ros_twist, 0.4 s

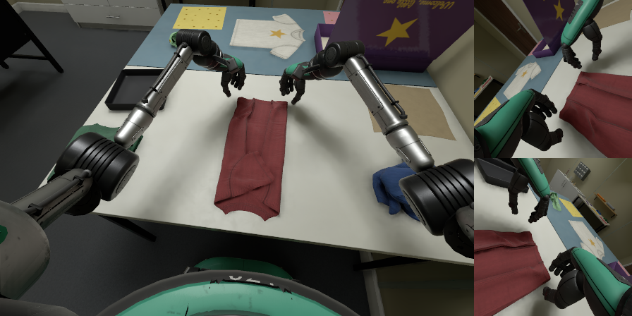R 655 -99 854, 2 2 -100, 82 57 3, 32, tips 15 24 124, 21 70 125, 4 70 125, -13 71 122, -28 72 110. L 660 84 862, 3 -2 -100, -81 58 -4, 31, tips 15 -24 124, 21 -70 125, 4 -70 125, -12 -71 122, -28 -73 109. Base. Head 6 51. Camera 122 8 1296, 53 7 -84, 11 -99 -1

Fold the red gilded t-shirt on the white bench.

right_twist: {linear: {x: 0.030, y: 0.029, z: -0.057}, angular: {x: 0.00, y: 0.01, z: 0.00}}
right_gripper: {position: 0.032}
right_thumb: {thumb_x: 0.000, thumb_y: 0.000, thumb_z: 0.000}
right_index: {index_x: 0.000, index_y: 0.000, index_z: 0.000}
right_middle: {middle_x: 0.000, middle_y: 0.000, middle_z: 0.000}
right_ring: {ring_x: 0.000, ring_y: 0.000, ring_z: 0.000}
right_little: {little_x: 0.000, little_y: 0.000, little_z: 0.000}
left_twist: {linear: {x: 0.034, y: -0.054, z: -0.058}, angular: {x: 0.00, y: 0.01, z: 0.00}}
left_gripper: {position: 0.032}
left_thumb: {thumb_x: 0.000, thumb_y: 0.000, thumb_z: 0.000}
left_index: {index_x: 0.000, index_y: 0.000, index_z: 0.000}
left_middle: {middle_x: 0.000, middle_y: 0.000, middle_z: 0.000}
left_ring: {ring_x: 0.000, ring_y: 0.000, ring_z: 0.000}
left_little: {little_x: 0.000, little_y: 0.000, little_z: 0.000}
cmd_vel: {linear: {x: 0.000, y: 0.000}, angular: {z: 0.000}}
head: {pan: 0.00, tilt: 0.00}
